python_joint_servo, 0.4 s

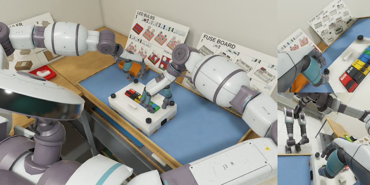R joints 133 49 -89 109 130 -79 -69, 606 -108 134, 1 1 -100, -60 80 0, 38, tips 22 29 154, 34 87 154, 9 87 154. L joints 149 45 -112 108 83 -48 34, 777 92 120, 1 1 -100, -83 56 0, 37, tips 22 -29 153, 34 -87 154, 9 -87 154. Torso joints 276. Camera -44 -398 824, 66 38 -65, 46 -89 -6
right.servo_j([2.319, 0.862, -1.557, 1.898, 2.268, -1.382, -1.210])
right.gripper.move(0.038)
right.move_thumb(0.022, 0.029, 0.154)
right.move_index(0.034, 0.087, 0.154)
right.move_middle(0.009, 0.087, 0.154)
left.servo_j([2.608, 0.789, -1.961, 1.893, 1.450, -0.833, 0.594])
left.gripper.move(0.037)
left.move_thumb(0.022, -0.029, 0.153)
left.move_index(0.034, -0.087, 0.154)
left.move_middle(0.009, -0.087, 0.154)
torso.move(0.276)

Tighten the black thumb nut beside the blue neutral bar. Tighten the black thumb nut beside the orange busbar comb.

right.servo_j([2.301, 0.716, -1.535, 1.863, 2.315, -1.703, -1.635])
left.servo_j([2.609, 0.790, -1.960, 1.893, 1.451, -0.833, 0.593])
left.move_index(0.034, -0.088, 0.154)
left.move_middle(0.009, -0.086, 0.155)
